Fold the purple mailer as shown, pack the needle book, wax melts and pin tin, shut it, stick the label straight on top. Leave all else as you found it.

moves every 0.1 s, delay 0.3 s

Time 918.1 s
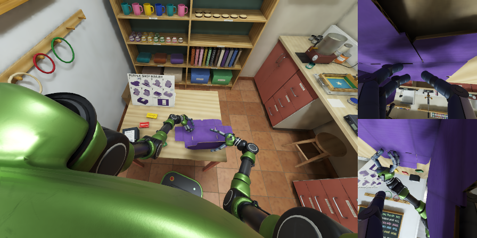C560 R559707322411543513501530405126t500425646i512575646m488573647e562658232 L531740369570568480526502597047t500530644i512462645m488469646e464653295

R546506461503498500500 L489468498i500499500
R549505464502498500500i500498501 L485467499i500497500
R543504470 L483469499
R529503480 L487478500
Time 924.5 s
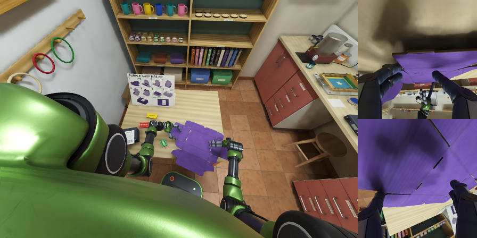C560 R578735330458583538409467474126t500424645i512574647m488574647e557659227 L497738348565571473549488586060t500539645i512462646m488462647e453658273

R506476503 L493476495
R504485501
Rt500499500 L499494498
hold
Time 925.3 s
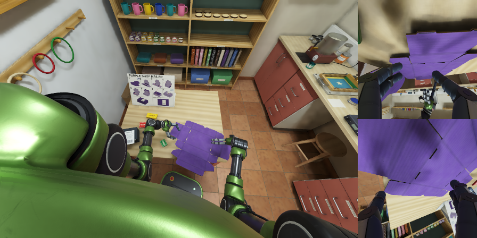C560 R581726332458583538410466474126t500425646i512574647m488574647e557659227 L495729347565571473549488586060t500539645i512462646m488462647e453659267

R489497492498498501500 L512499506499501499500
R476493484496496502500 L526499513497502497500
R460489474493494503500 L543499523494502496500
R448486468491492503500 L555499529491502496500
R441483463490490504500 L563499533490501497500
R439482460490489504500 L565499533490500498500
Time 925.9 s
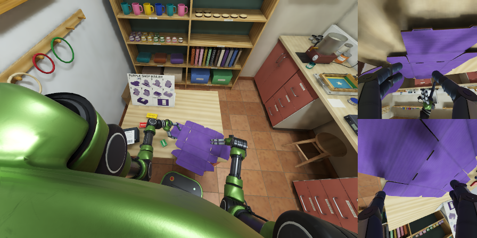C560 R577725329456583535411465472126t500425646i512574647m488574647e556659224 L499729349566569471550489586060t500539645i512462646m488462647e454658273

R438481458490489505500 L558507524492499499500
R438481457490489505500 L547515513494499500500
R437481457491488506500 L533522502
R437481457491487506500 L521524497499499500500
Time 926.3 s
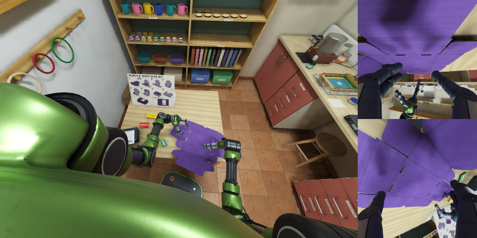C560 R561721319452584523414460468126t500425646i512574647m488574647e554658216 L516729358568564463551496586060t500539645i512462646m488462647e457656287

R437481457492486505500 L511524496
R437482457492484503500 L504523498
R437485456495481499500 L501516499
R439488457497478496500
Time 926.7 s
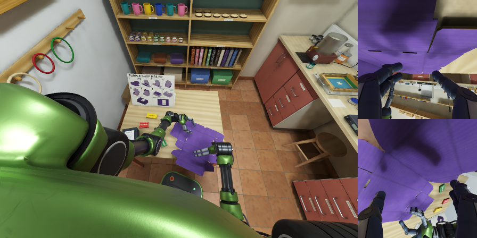C560 R538714304445583506422451462126t500425646i512574647m488574647e556657206 L529736361568561460550500586060t500539645i512462646m488462647e464651301

R446492461500478493500 Li500503501
R457496469502480492500
R472498480503486494500
R485499490 Li500504501
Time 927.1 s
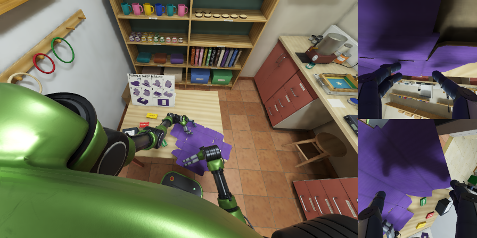C560 R521710292446584492429450451126t500425646i512574647m488574647e561657205 L531739362569560460550501587061t500539645i512459646m488462647e466648308

Li500505502
R498500499500499500500
Li500506502
hold
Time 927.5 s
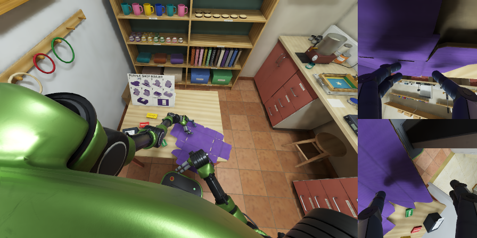C560 R510709284455588486435457438126t500425646i512574647m488574647e566656206 L531740362569560459549502587061t500539645i512459646m488462647e466648309

hold
Li500507501
R500500502
R501500503 Li500508501
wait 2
Li500509501
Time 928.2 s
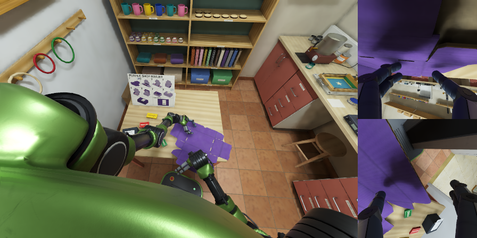C560 R510709284455588485435457437126t500425646i512574647m488574647e566656206 L531739362568560459549503587061t500539645i512460646m488462647e466648309

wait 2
R497507494 L499508497i500510501
R494515487
R491521479 L499509497
R489524476 L499510496i500511501
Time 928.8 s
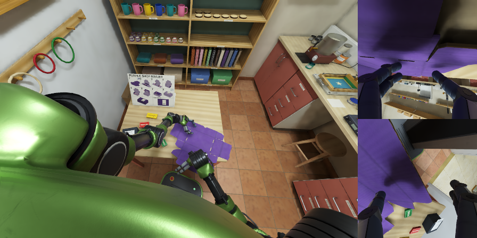C560 R510709284455588485435457437126t500425646i512574647m488574647e566657206 L531739362568560459549503587061t500539645i512460647m488462647e466648309

R489527475
R490529477 L499510496i500512501
R492531481
R493532485 Li500513500
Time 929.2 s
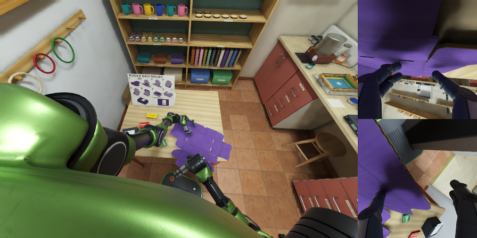C560 R508715279455588486435457437126t500424646i512574647m488574647e569656205 L531740363568560459549503587061t500539645i512460647m488462647e466647310

R495532489
R496531492t500501500 Li500514500
R498526495
R498521497 Li500514500
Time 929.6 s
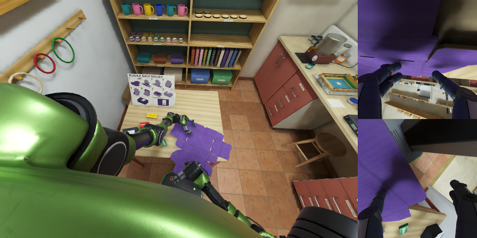C560 R505724272455588486435457437126t500424646i512574647m488574647e573655204 L531740363568560459549504587061t500539645i512460647m488462647e467647311

R499516498t500501499
R499514498 Li500515500
hold
R500507498t500502501 Li500515500
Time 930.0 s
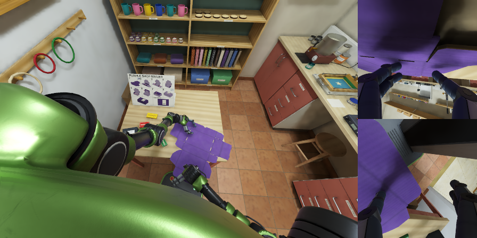C560 R503733269455588486435457437126t500425645i512574647m488574647e574655206 L531740363568560458549504587061t500539645i512460646m488462647e467646311

R500497499
R500487499 Li500516500
R501476501t500503502
R501469503t500502502
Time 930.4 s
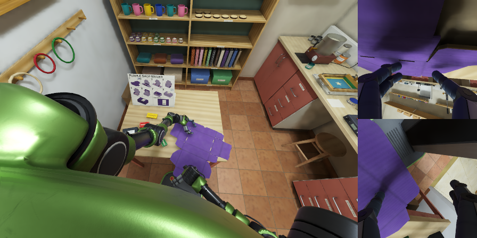C560 R503735269456589488435459436126t500424644i512574647m488574647e574655206 L531740363568560458549504587060t500539645i512460646m488462647e467646311

R503465507t500500501 Li500517500
R504466509t500499500
R503476508
R502487505 Li500518499
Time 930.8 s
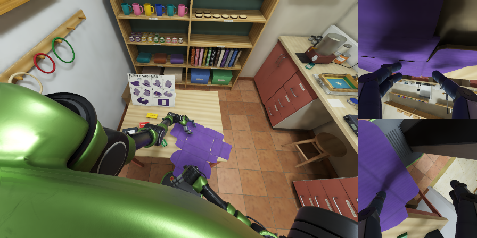C560 R503728269455588486435457437126t500426646i512574647m488574647e575655205 L531740363568560458549504587061t500539645i512460647m488462647e467647311

R501495503
hold
hold
Li500518499
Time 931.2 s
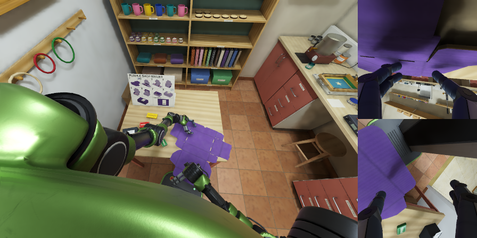C560 R504720271455588486435457437126t500425646i512574647m488574647e575655204 L531740363568560458549504587060t500539645i512460647m488462647e467647311

hold
hold
R500501503 Li500519499
hold
R501501503
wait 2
Li500520499
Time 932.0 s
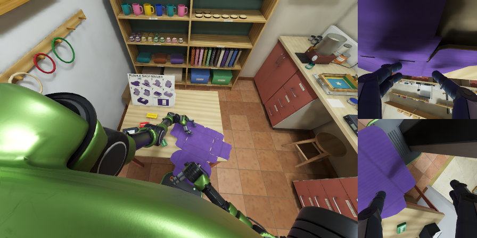C560 R504720271455588486435457437126t500425646i512574647m488574647e574655204 L531740363568560458549504587060t500539645i512461646m488462647e467647311

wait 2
R506502504497510500500
R512504506494523500500
R520506508491538500500 Li500520499
R525508510489550500500
R529510510487557500500 Li500521499
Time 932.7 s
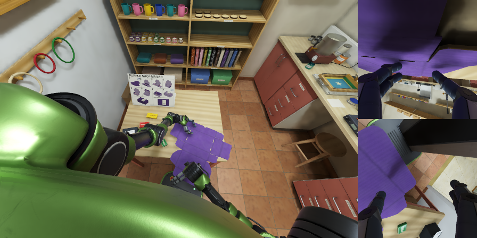C560 R505720271455588486434456439126t500425646i512574647m488574647e574655204 L531740363568560458549504587060t500539645i512461646m488462647e467647311

R531510510486560500500
R532510509486561501500
R532510508486562501500 Li500521498
R532510507487562501500
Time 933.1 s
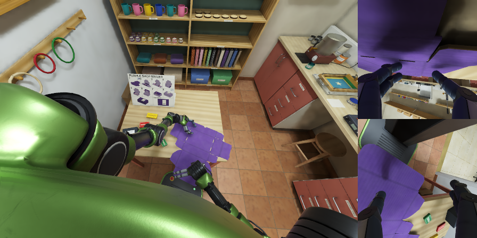C560 R511722274450587500415451482126t500425646i512574647m488574647e573654201 L531740363568560458549504587060t500539645i512461647m488462647e467647311

R532510507487562501500
R531510506487562501500
R530510505486562502500
R529510503486562502500
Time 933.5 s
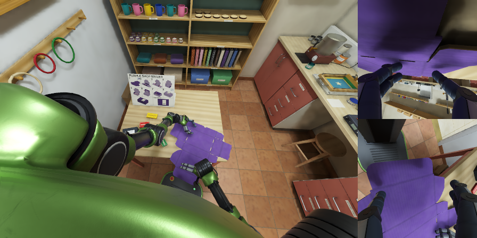C560 R523726277457588522430453554126t500425646i512574647m488574647e568654197 L531740363568560458550504587060t500539645i512461647m488462647e467647311

R528510502485562502500
R527510502484561502500 Li500521498
R526511502482561503500
R525511502481560503500
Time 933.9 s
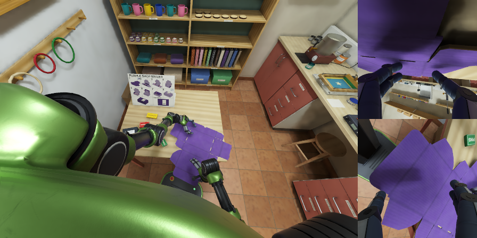C560 R531728278473591532476461589126t500425646i512574647m488574647e564654195 L531740363568560458550504587060t500539645i512462647m488462647e467647311

R524512502479560504500
R523512502477559505500
R523512503475558507500
R522512505473557510500
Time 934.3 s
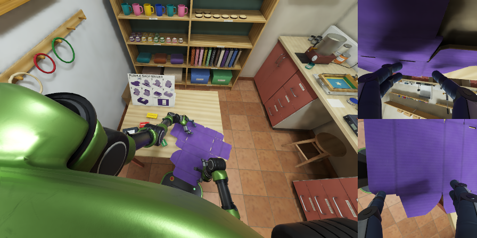C560 R540732278491596527540479589126t500425646i512574647m488574647e558654196 L531740363568560458550504587060t500539645i512462647m488462647e467647311

R521512507473555513500
R520512509473553518500
R520512512474552523500
R522511515476551528500
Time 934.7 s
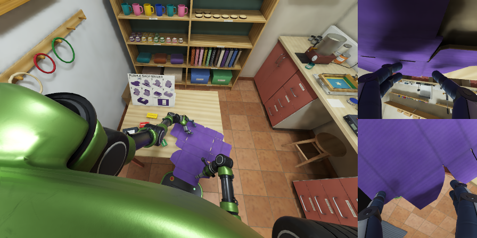C560 R548736278494600505588503548126t500425646i512574647m488574647e552656203 L531740363568560458550504587060t500539645i512462647m488462647e467647311

R524511518479549532500
R526509520484547534500
R527508521488545534500
R527506521491542532500
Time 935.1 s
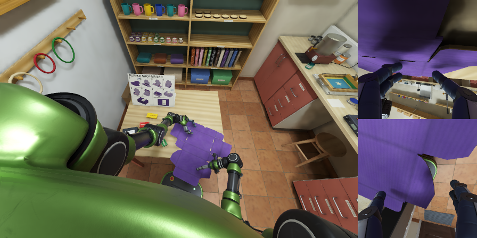C560 R553739280468594486594531487126t500425646i512574647m488574647e552658216 L531740363568560458549504587060t500539645i512462647m488462647e467647311

R523505521493537529500
R503504521495526520500
R481504521 Li500522497
R465504521498506504500
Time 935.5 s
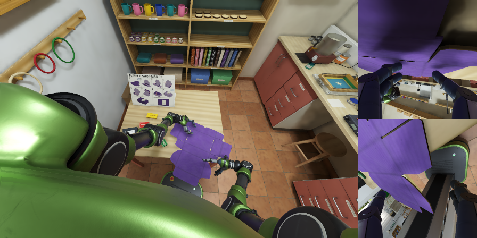C560 R560741287431572499558555440126t500425646i512574647m488574647e561659229 L531740363568560458549505587060t500539645i512461647m488462647e467647311

R459503521
R460501520
R463499518 Li500522498
R470493515
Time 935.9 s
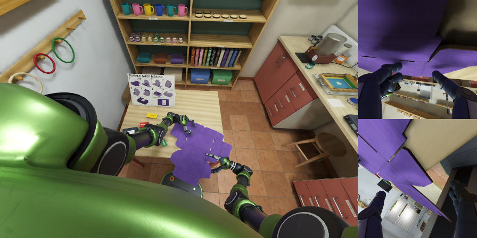C560 R557742293420559513533560427126t500425646i512574647m488574647e564658233 L530740363568560458550505587060t500539645i512461646m488462647e466647311

R478485511500501501500
R488476509498503503500
R497469507496504505500m500498501
R503464508494505508500
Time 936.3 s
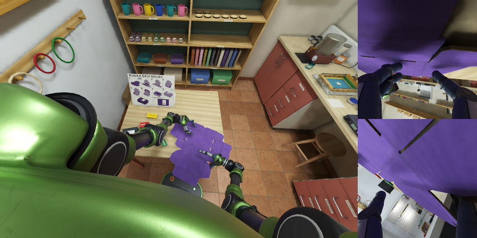C560 R545741299420559512532560426126t500425646i512574647m488576646e559659229 L530740363568560458550505587060t500539645i512462646m488462647e466647311

R508462509492506510500m500497502 Li500519499
R511461513490507512500
R513461517488508513500 Li500518500
R513463519489507512500m500496502 Li500517500
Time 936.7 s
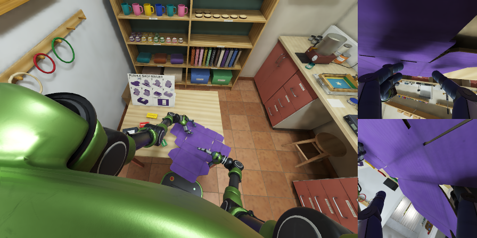C560 R544731301417555513526558423126t500425646i512574647m488576646e556659224 L531740363568560458550504587059t500539645i512464646m488462647e467647311

R512467518490506511500
R508478513493504508500m500494502 Li500517500
R505488509m500493502 Li500516500
R502496505498502502500i500495502
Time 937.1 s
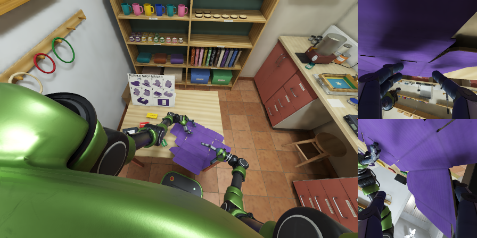C560 R547720305412546514514552416126t500425646i512576646m488577646e555659224 L530740363568560458550504587059t500539645i512464646m488462647e466647311

R500499504m500494502 Li500515500
Ri500494502
Ri500493503
R499501502500500499500t500504500i500495502m500497501 Li500514500
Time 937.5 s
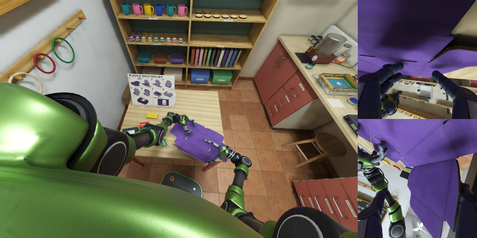C560 R549714308410541515507548412126t500425646i512577645m488574646e555659224 L530740363568560458550504587059t500539645i512464646m488462647e466647311

R496507496503499495500t500512500i500496502m500499501 Li500514501
R492513490506498490500i500497501m500499500 Li500513501
R489519483509497486500t500510499
R490522479510497484500t500510499
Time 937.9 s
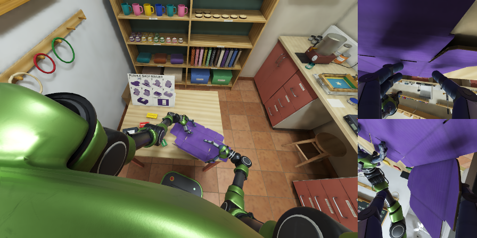C560 R549714308410541515508548412126t500427646i512577645m488574646e555659224 L530740363568560458550504587059t500539645i512464646m488462647e466647311

R497524476511498485500t500511500 Li500513500
R505526474511498488500t500512500
R513526472511498490500t500512500 Li500512501
R518526472510499492500t500511500 Li500511501
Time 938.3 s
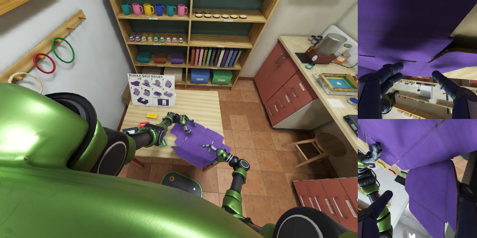C560 R546720302417552517517554418115t500442645i512575646m488574646e552659219 L531740363568560458550504587059t500539645i512464647m488462647e467647311

R523524472510500493500t500512500 Li500510501
R528521474510501493500t500512500
R532519475510502493500t500511500 Li500510501
R534517477510502494500t500506499i500491502m500491502
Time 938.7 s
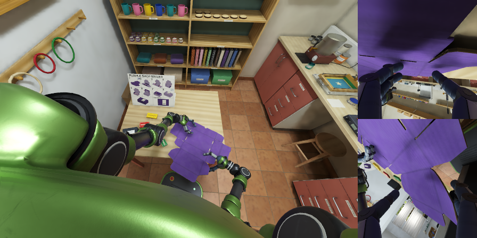C560 R551728293423559523525561425101t500456646i512574646m488574646e548658217 L531740363568560458550504587059t500539645i512464647m488462647e467647311

R530516481509502494500t500503500i500496501m500496501 Li500509501
R523515487509502495500t500502500i500489500m500489500 L500508495
R513515493508502495500i500490499m500490499 L500501495
R505515498508503496500i500490499m500490499 L500492495i500508501
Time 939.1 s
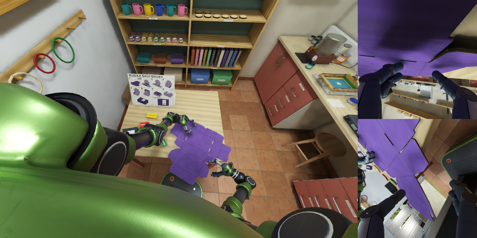C560 R562735284428561533528569433084t500467645i512569647m488569647e549658221 L531740363568560458550504587059t500539645i512464647m488462647e467647311

R498515501507503496500i500490499m500490499 L502488495505501499500
R495514502507503496500i500489500m500488500 L505485495505503499500i500505500
R495510501i500488500m500488500 L511485492508509502500i500495499
Ri500488500m500487500 L518486489511514504500i500492499
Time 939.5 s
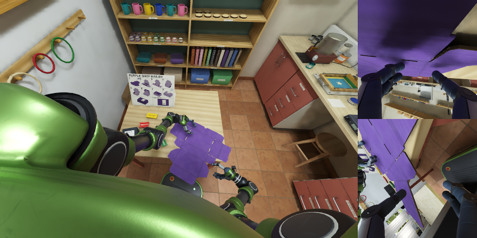C560 R565739282432561540529573438072t500469645i512559647m488558647e551659221 L530739361568562459550503587057t500539645i512468647m488462647e465649306

Ri500488500m500488500 L526487487514520506500
R500501500501500500500i500488500m500488500 L531488485515523507500i500495500
Ri500488500m500488500 L533491485515523508500
Rt500507499i500496500m500496500 L533495484513521507500
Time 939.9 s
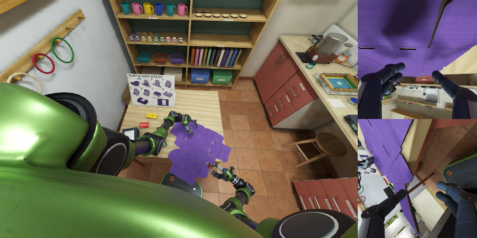C560 R563742282434561545530575441058t500469645i512545647m488544646e552659222 L534734359562567458559496581058t500539645i512465647m488462647e465652299

Rt500518495i500488498m500488498 L530502485509514505500
Rt500501500i500499500m500499500 L526510487505508503500
Rt500493501i500497500m500498500 L518516490
L511518494
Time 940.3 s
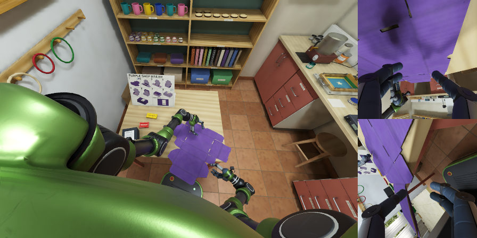C560 R563742282434560545530576442044t500472645i512534647m488533647e552659222 L544732354545578457577491563060t500539645i512462647m488462647e469651298

L505519497
L501519498
L500514498
hold
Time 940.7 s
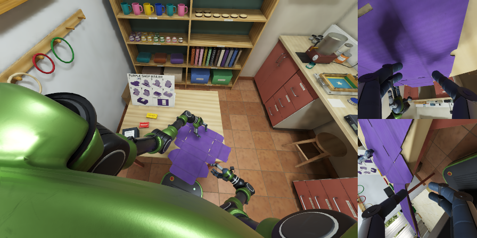C560 R563742282434560545530576442043t500470645i512530646m488530646e552659222 L550737351541580457580490559060t500539645i512462647m488462647e475649302

Li500502502
hold
Li500502503
Li500503503
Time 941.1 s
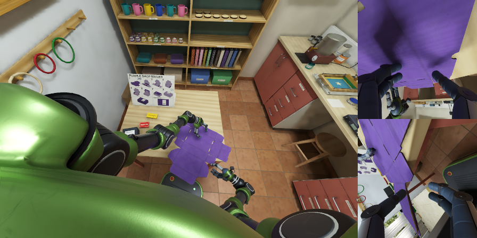C560 R564742283434560545530576442044t500469645i512530646m488530646e553659224 L551739353541580456580493560060t500539645i512460645m488462647e479645308

L497511497503501497500i500504504
hold
Li500505504
hold
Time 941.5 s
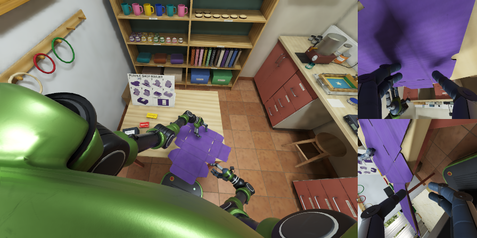C560 R564742283434560545530576442044t500469645i512530646m488530646e553659223 L551739353540580455580494560061t500539645i512460645m488462647e479645308

R499500503 Li500506504
R493501509502497500500
R486501516505494500500
R480501522508492500500 Li500507503
R476500523510491499500 L497512496i500507503
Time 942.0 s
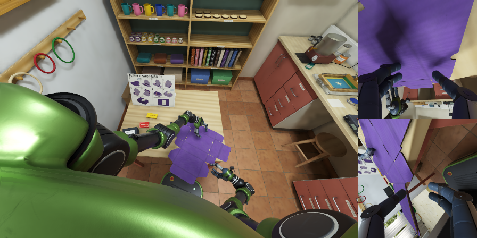C560 R563742284434560545530576443044t500469645i512530646m488530646e553659224 L551739354540580455580494560061t500539645i512460646m488462647e479645309

R472499521510492499500
R470499517510494499500 Li500508503
R469499514510495499500
R471498511509496499500 Li500509503
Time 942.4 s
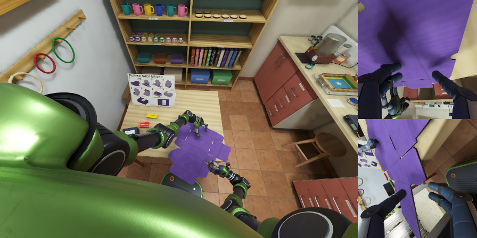C560 R557742290431557544535580452044t500469645i512530646m488530646e556659225 L551739354540580455580494560061t500539645i512460646m488462647e479645309

R477494508507497500500 Li500509503
R484488505504499502500 Li500509503
R493482506498502506500
R501476510491506510500 Li500510502
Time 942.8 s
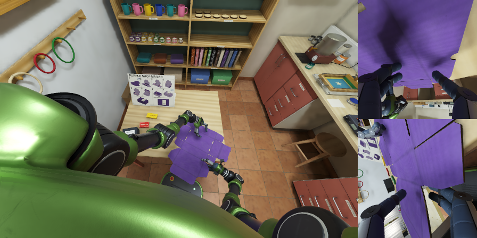C560 R547741294429553546539584463044t500469645i512530646m488530646e557659225 L551739354540580455580494560061t500539645i512460647m488462647e479645309

R507475517483508514500
R511476523478510517500
R514480527474510518500i500495499
R515484528472510518500i500493499
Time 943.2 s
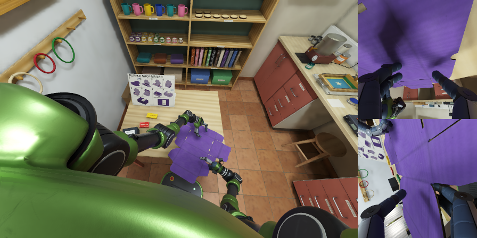C560 R545736295427550546532585459046t500469645i512533647m488530646e553659222 L551739354540580455580494560060t500539645i512460647m488462647e479645309

R515487528471511517500i500491499
R514490526470511515500i500489499m500498500 Li500508502
R513492524471511514500i500488499 Li500507502
R512494522474510512500i500488498m500497500
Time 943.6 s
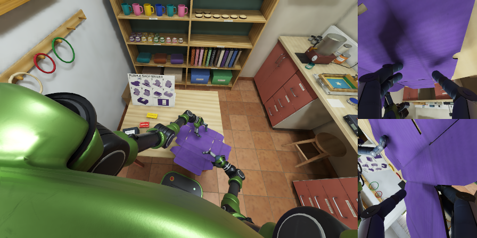C560 R548729302421548539511573433048t500469645i512536647m488532647e552659220 L551739354540580455580494560059t500539645i512463647m488462647e479645309

R509496517482508508500i500488498 Li500506502
Ri500488498 Li500505502
R503500507496502501500i500488498m500498500
R502501504i500488498m500499500 Li500504502
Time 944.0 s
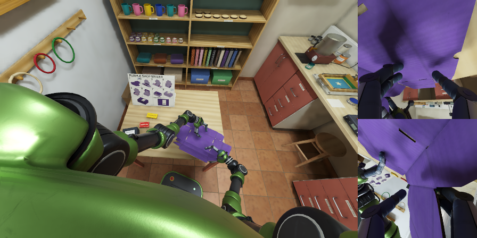C560 R552727309418547533493549413046t500469645i512533647m488530647e553659221 L551739354540580455580494560059t500539645i512464646m488462647e479645309

Ri500488498m500501500
Li500503502
hold
hold
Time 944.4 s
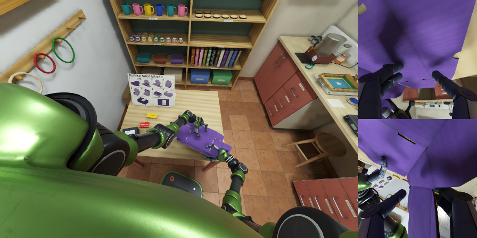C560 R552726310418547533489544411044t500469645i512531647m488529647e553659221 L551739354540580456580494560059t500539645i512464646m488462647e479645309

L498513497501497499500i500503503
L497513499499493501500i500502503
L497514500497490503500
R501501503500500500500i500491498 L496515500497489503500i500502503
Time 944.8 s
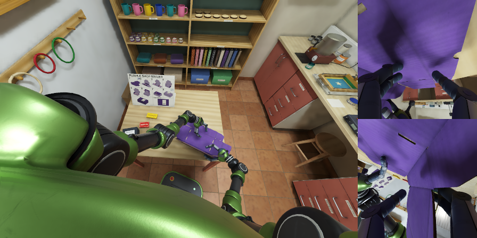C560 R552726310418547533489544411044t500469645i512529647m488530647e553659221 L551739354540580456580494560059t500539645i512463646m488462647e479645309

L496514499497490503500
L496514498498492502500i500502503
Ri500492498
hold
